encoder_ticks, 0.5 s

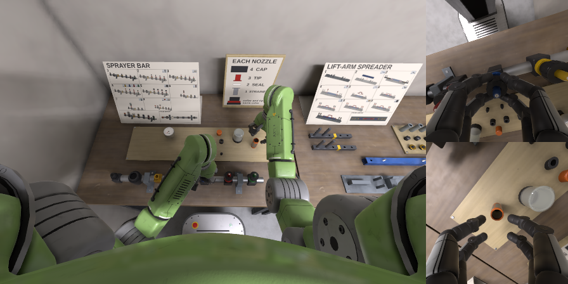R joints 2 -9 48 67 130 136 83, 490 -214 92, 0 1 -100, 72 69 0, 37, tips 18 -26 146, 18 26 146, -18 26 147, -18 -26 147. L joints -36 -34 47 100 119 149 47, 301 36 106, 0 0 -100, 32 95 0, 10, tips 20 12 145, 18 -14 146, -18 -10 144, -18 10 144. Torso joints 830. Base. Head 0 63. Camera 96 -1 806, 45 0 -89, 0 -100 0
2076,1943,2598,2816,3521,3591,2992,37,18,-26,146,18,26,146,-18,26,147,-18,-26,147,1635,1656,2587,3186,3400,3746,2579,10,20,12,145,18,-14,146,-18,-10,144,-18,10,144,830,0,0,2048,2049,2766

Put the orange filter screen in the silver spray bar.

2075,1943,2597,2816,3522,3591,2993,37,18,-26,146,18,26,146,-18,26,146,-18,-26,147,1636,1576,2715,3101,3466,3662,1946,0,18,-2,138,18,11,133,-18,10,134,-18,-10,134,830,0,0,2048,2049,2766
